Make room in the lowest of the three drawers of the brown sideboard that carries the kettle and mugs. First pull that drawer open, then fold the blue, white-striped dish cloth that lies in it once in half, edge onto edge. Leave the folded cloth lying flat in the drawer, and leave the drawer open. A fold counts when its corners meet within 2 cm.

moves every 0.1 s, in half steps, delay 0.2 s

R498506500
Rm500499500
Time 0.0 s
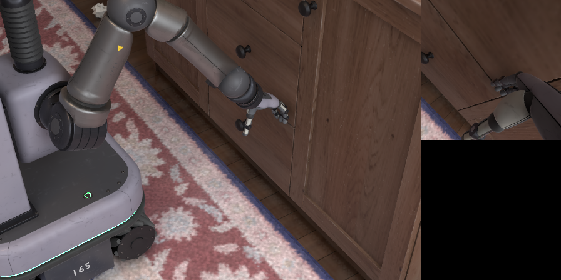C542 R526769565500600500582500557081t513490603i518589604m503590605r489590602e460673536

Ri498500500m500484499r500491501
R498504500i496500500m500463488r500464495
Ri496500500m501452468r502446473
Ri497500500m502463463r502455456
Rm502482471r502478459
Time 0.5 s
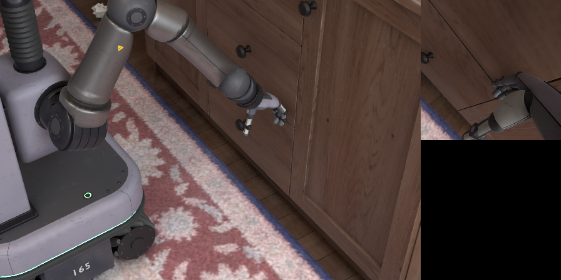C542 R526769565499600500582501557069t513490603i515589604m504554594r489556598e460673536

Rm501495487r501496477
Rm500498494
Rm500500496r500500497
R498500500
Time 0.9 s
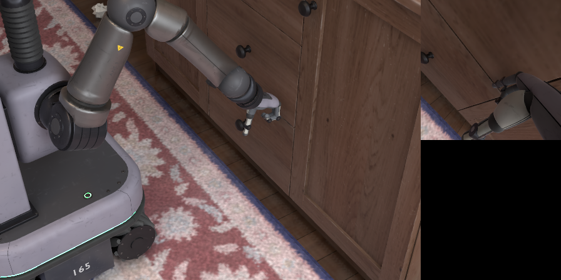C542 R526769565499600500582501557061t513489603i513589604m505536566r492534557e460673536

R498490500e489482508
R498474500e491466507
R498456500e489450508
R498442500e481442519
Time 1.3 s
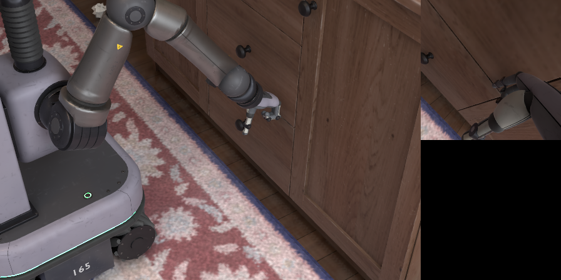C542 R526767564499600500582501557061t513489603i513589604m505537563r491534556e459671536

R498438500e478440521
R498442502e481440517
R498448500e488442512
R498450500e490442509
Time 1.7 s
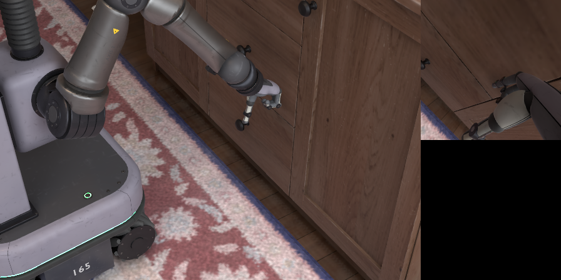C542 R526757565499600500582500557061t513489603i513589604m505537563r491534556e458662537

R498448500e490442511
R498450500e491442507
R498450500e491442507
R500452500e493442505
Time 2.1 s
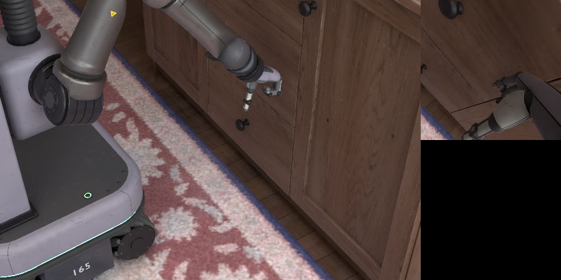C542 R526748565499600500582501557061t513489603i513589604m505537563r491534556e458653538

R500450500e493442507
R498456500e498442500
R498468500e501452494
Re501470496
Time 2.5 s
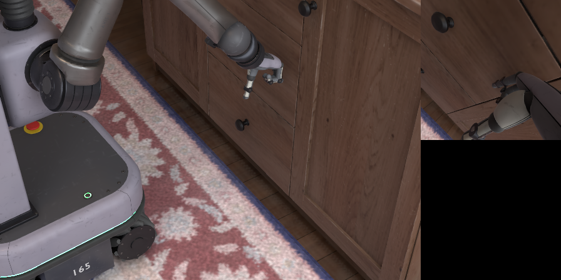C542 R526739564500600500582500557061t513489603i513589604m505537563r491534556e458644537

hold
R498502502
hold
hold
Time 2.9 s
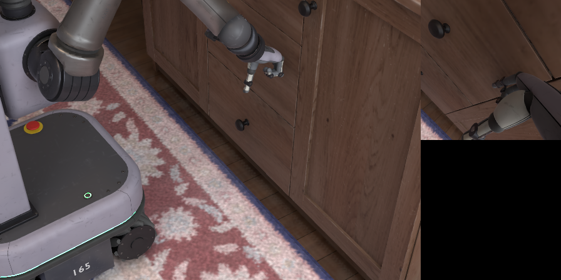C542 R526737564499600500582501557061t513489603i513589604m505537563r491534556e460641536

hold
hold
Re492496497
Re497494483
Rt500502501i500498501e500494474
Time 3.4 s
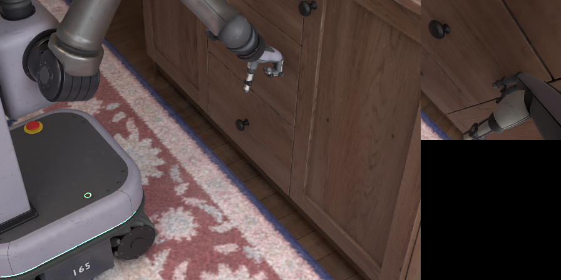C542 R526737565499600500582501557061t513489603i513589604m505537563r491534556e460641536

R495510503498496498500t500511501i500490501
R490518509494490497500t500511501i500489501
R483530516491480494500t500512501i500488501
R476540524485472492500i499488500
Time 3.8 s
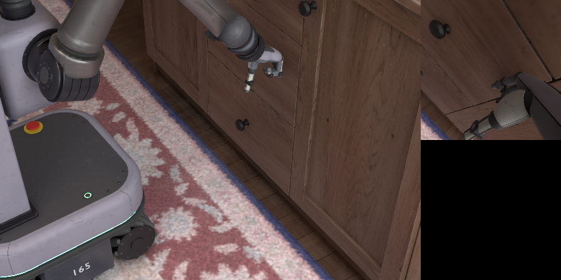C542 R526738565500600499581501559050t513496605i513580605m505537563r491534556e462641529

R469550529484464489500t500506499i500495500
R466554533482460487500t500508499i500496499
R464558535480458487500t500503500i500499500
R464558535480458487500t501511500i501485499m500500498r500500499
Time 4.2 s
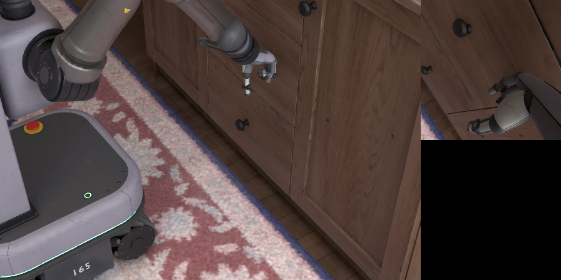C542 R522744569506599491569502572035t513506605i513571605m505537563r491534556e471647518

R464556535480458487500t500503500i500497500m500500499r501500500
R464556535480458487500t501513498i501487498m500500499r500500499
R466556537480458487500t499498499i499505500m500500501r500500501
R466558537480458487500t499497500
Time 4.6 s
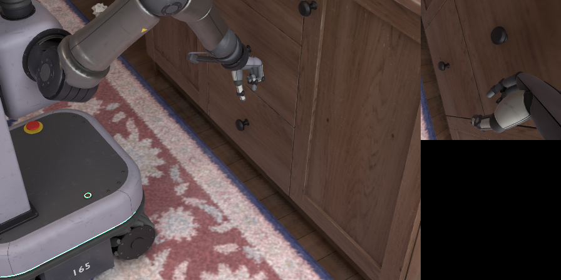C542 R517753574517597482551507586024t513514605i513563605m505537561r492534555e478654517

R470558538480456487500
R472556538480456489500
R474556538480458489500t500499500
R475556541480458487500
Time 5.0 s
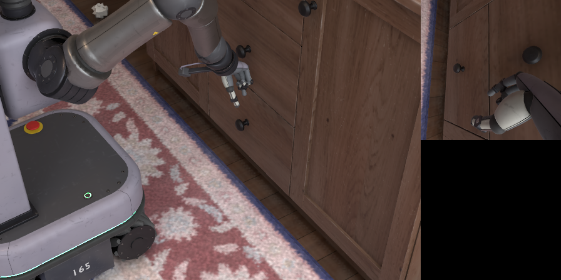C542 R512762580529593477530514594028t512511605i512567605m505537562r492534556e483659524

R477556541480458487500
R481556543480458487500e497518579
R483556544480458487500e490518584
R486556546480458487500
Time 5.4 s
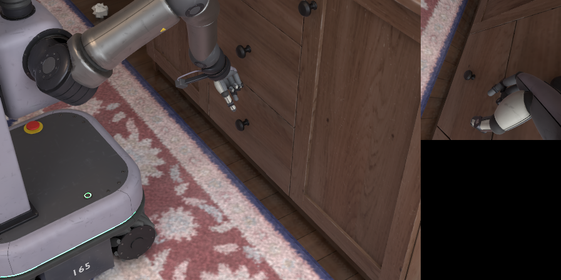C542 R509770586541588474509524597028t512511604i512567605m505537562r492534556e486664535

R488556547480456487500
R488556547480456489500
R488556547480458489500
R490556547480458487500
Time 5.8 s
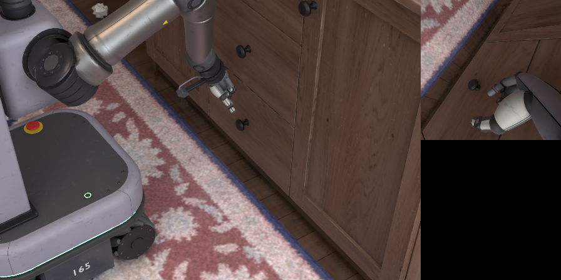C542 R508779594553581476488535593028t512511604i512567605m505537562r492534556e484670549

R490556547480458487500
R492556547480458487500
R491554545482460489500
R491550541482462489500
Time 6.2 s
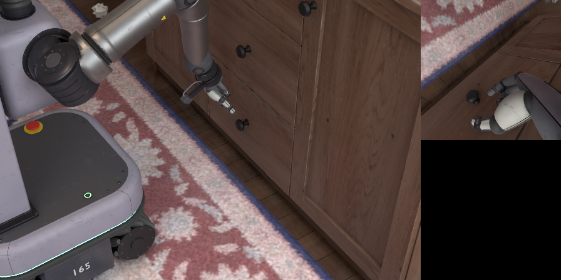C542 R507787601564575481470547583028t512511604i512567605m505537562r492534556e480677562

R492540535485468492500e473530544
R496530526489476492500
R497518516495486495500
hold
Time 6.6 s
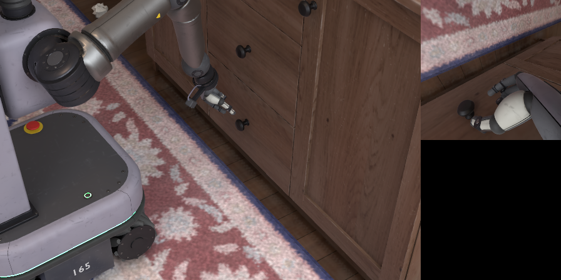C542 R506794608571569487458556571028t512511604i512567605m505537562r492534556e475683571

hold
hold
hold
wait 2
R500504500
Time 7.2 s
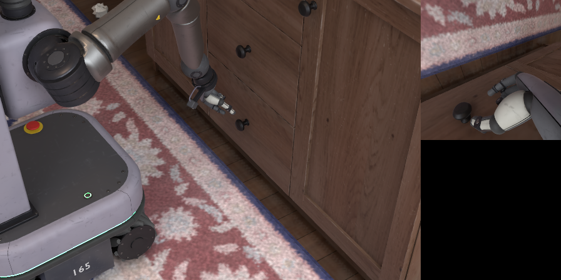C542 R506795609572569488457557570028t512511604i512567605m505537562r492534556e475684571

hold
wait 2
R511510498496500497500
R521518493494500497500
R530524491493500495500e497514508
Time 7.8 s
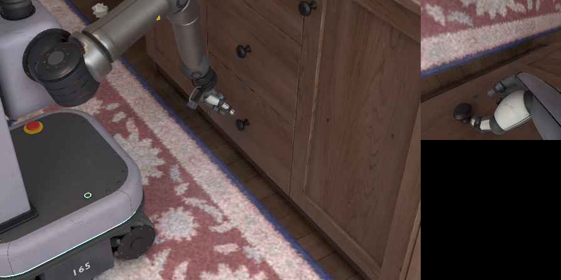C542 R506795608572568488457557569028t512511604i512567605m505537562r492534556e475685571

R534528489493500495500
R536528490493500493500
R536530490493498495500
R534528489493498495500
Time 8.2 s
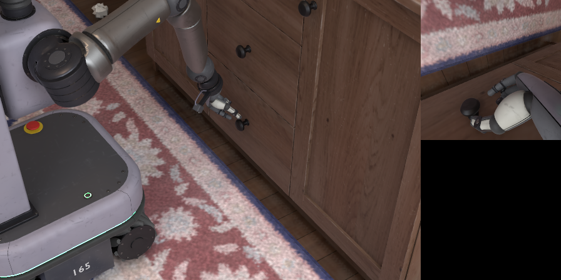C542 R511799607574566485458561567028t512511604i512567605m505537562r492534556e475689573

R530526491493500495500
R519518495
hold
hold
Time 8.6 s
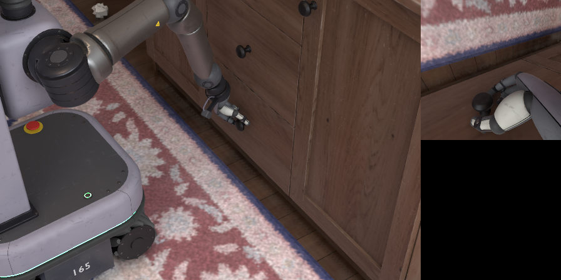C542 R516803605576563483460565564028t512511604i512567605m505537562r492534556e473694575

R500502500
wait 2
Rt500505500i500495500
hold
Rt500505500i500495500
Rt500504500i500495500
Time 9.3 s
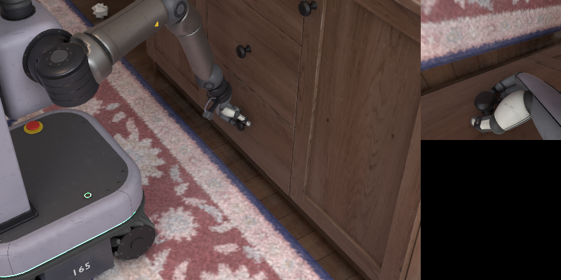C542 R517804605576563483460566564024t513514604i512564605m505537562r492534556e473695576

Rt500504500
Rt500504500i500496500
Rt500504500i500496500
Rt500504500i500496500
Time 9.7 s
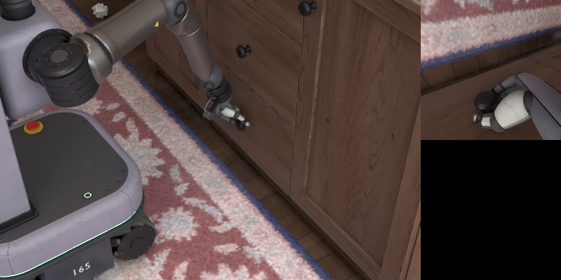C542 R517804605576563483460566564017t513519604i513559605m505537562r492534556e473695576

Rt500504500i500496500
Rt500499500i500496500
Ri500496500
Ri500495500
Ri500495500
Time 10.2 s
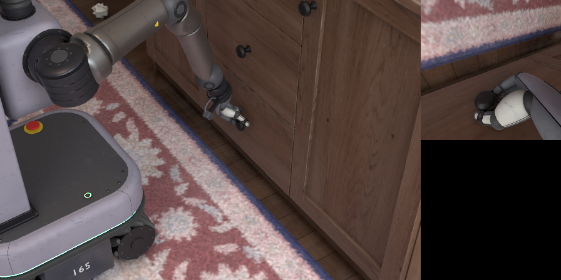C542 R517804605576563483460565564014t512519605i513553605m505537562r492534556e473695575

Rt501508498i501494498r500500499
Rt502519495i503485494m500500497r500500497
Rt502521494i503483492
Rt503522493i504481492
Rt505522492i504479490m500500497r500500498
R498500498500500500500t505525489i505477488r500500498
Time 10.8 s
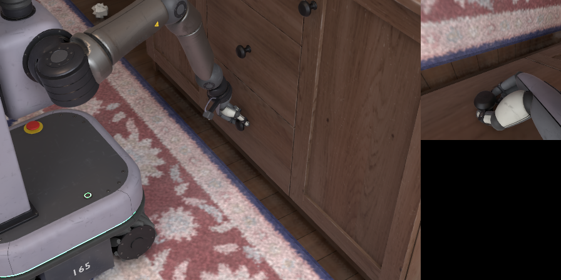C542 R517804605576563483460566564004t510526603i514548603m505537560r491534554e473695576

Rt506528487i506474486m500500497r500500498
Rt506531484i506472483m500500497r500500498
Rt506532483i506471481r501500498
Rm500500498r501500498
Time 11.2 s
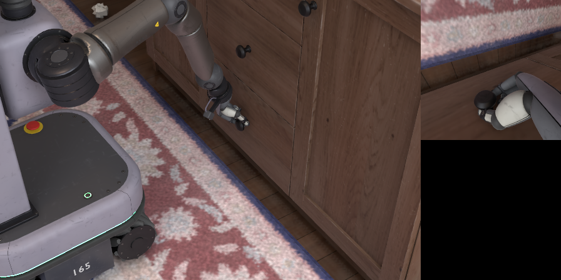C542 R517804605576562483460566564002t511528602i514547603m505537557r491534552e473695575

Rm500500498r501500498
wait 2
R491502494i506471482m500501498r500501498
R480502489
R461502477
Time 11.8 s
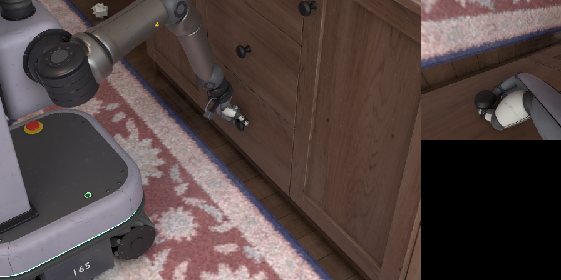C542 R517804605576562483460566564001t511528602i514547603m506537554r491535550e473695575

R439502464r500501498
R421504453
R406504442
R397504437
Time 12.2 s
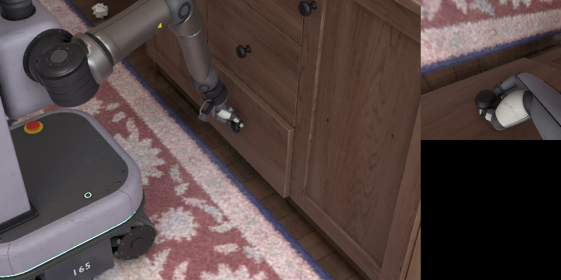C542 R511803601576562483461566564001t511529602i514548603m506538552r491536548e477692572

R389504433
R388504431
R388504431
R386504431
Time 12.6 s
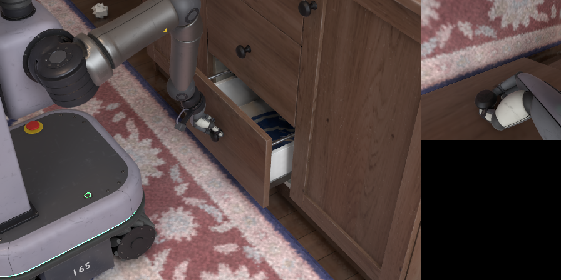C542 R496803592576562483461566565001t510529602i514548603m506538552r491536547e481690566

R386504431
R386504431
R388504431
R395504436
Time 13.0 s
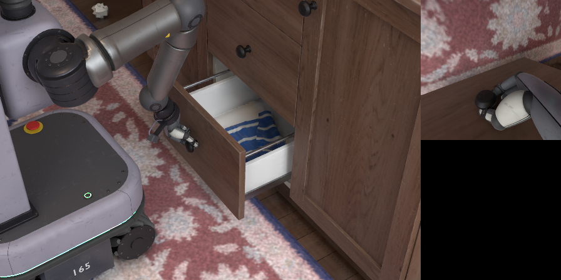C542 R480803582576562483461565565002t510529602i514547603m506538552r491536547e483693565

R406504442
R423504453
R439504464
R456504475
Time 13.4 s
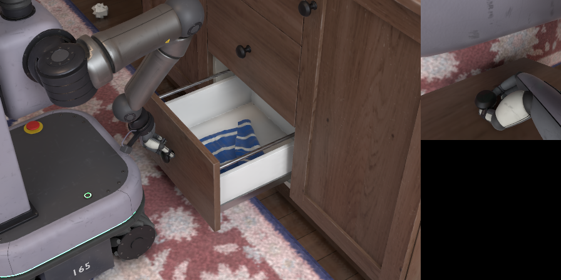C542 R466803573576563483461565565002t510529602i514547603m506538552r491536547e482698567

hold
R482504489
hold
hold
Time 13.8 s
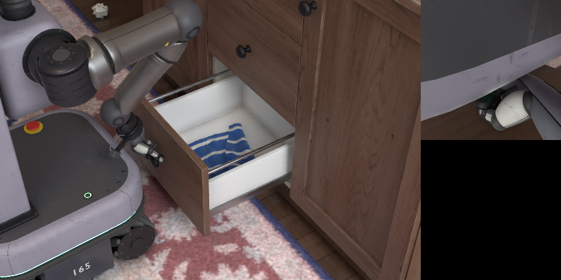C542 R462803571576563483461565565002t510529602i514547603m506538552r491536547e481700568

hold
R491504494t505524489i505477488
R492504497t502509497i502491497
R494504497t500499500i500501500
R496504497t500498500i500502500
Rt500497500i500502500
Rt500496500i500502500
Rt502492501i500508501m500499504r500499504
R496500499t503490503i499511502m500499505r500498505
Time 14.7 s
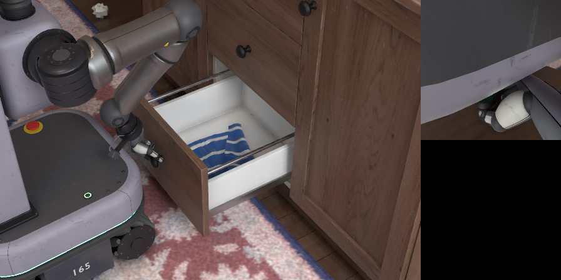C542 R462804571576563483460565564007t509525602i513552603m506538552r491536547e481700568

R489490506t504490503i499512502m500498507r500498506
R477474515t503494502i499505501m500499506r500499504
R463450526502506502500t501500500m500500505r500500503
R454430535503514505500i500498500r500500502
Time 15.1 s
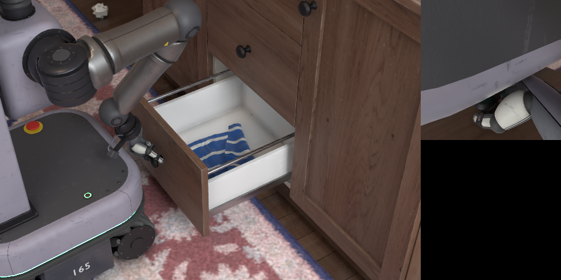C542 R460802571576563483460566564023t513514605i512563605m506536559r491534553e480699569

R451414541507526509500t499503500
R452408543508534513500
R463410541510540516500t500501500
R472420536511542518500
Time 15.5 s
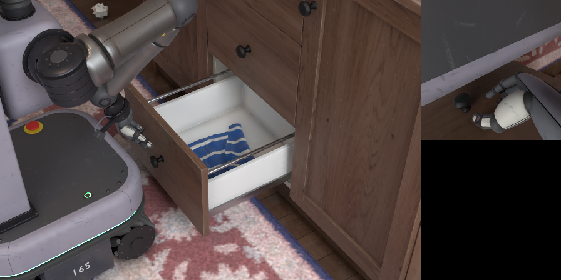C542 R453790577571566477465562570020t512516605i512562605m506537562r491534555e479689569

R483432530511544518500
R492444525511544518500
R498450522511544518500
R502454523511542518500
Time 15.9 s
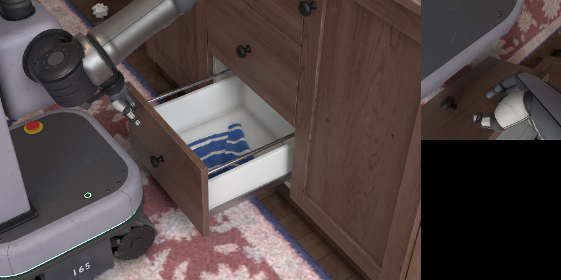C542 R449777582557575465477555581020t513517604i512562605m506537562r491534555e481680563

R502456523512542516500e523472445
R505456521512542516500
R509460520512544516500
R517466521511544518500
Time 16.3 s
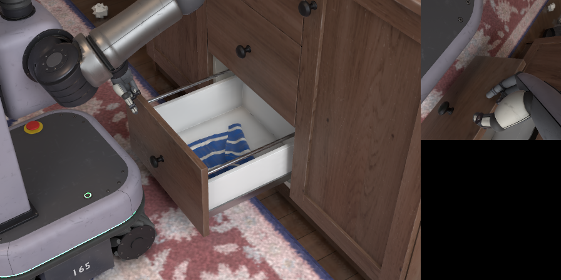C542 R448770585540582459492548588020t513517604i512562605m506537562r491534555e485677555

R529476521511544518500
R541484521509542518500
R549490520509542518500
R555494521512542516500
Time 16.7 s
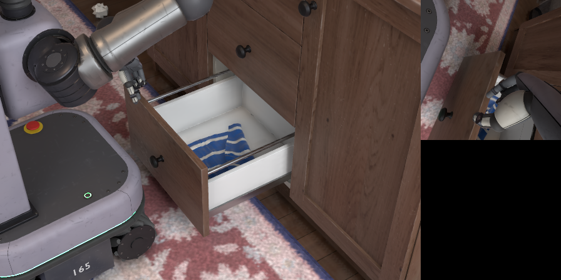C542 R452765588521588456510542590020t513517604i512562605m506537562r491534555e488675546

R559498522512544516500e522512439
R560498520512544516500
R562500520511544518500
R562500520511542518500
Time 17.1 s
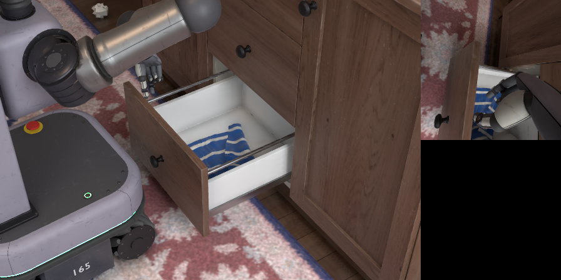C542 R460764592502591459528539588020t513517604i512562605m506537562r491534555e492678537

R572504520511542518500
R582508517512542516500
R593514515510540514500e512524453
R595518511508536513500
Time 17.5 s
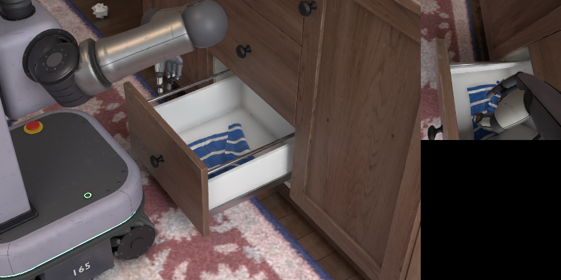C542 R471764595484593467544537582020t513517604i512562605m506537562r491534555e494681529

R582520507506528511500
R564516504505520507500
R536510502503512505500
R518506503
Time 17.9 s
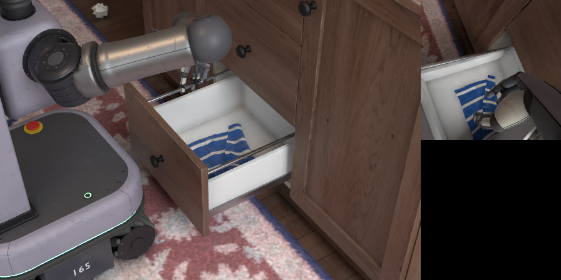C542 R484767597472592474555538574020t513517604i512562605m506537562r491534555e496685524

hold
hold
hold
hold
